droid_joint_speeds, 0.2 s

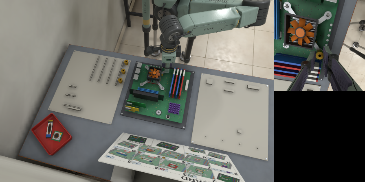R joints -83 104 61 136 59 99 20, 505 51 846, 0 0 -100, -98 -19 0, 17. Torso joints 496. Base. Camera 1014 102 1681, -40 -16 -90, -24 97 -7

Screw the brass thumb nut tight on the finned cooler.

[0.01, 0.01, -0.01, -0.01, -0.02, 0.00, -0.01, 0.92, 0.000, 0.000, 0.000, 0.00]
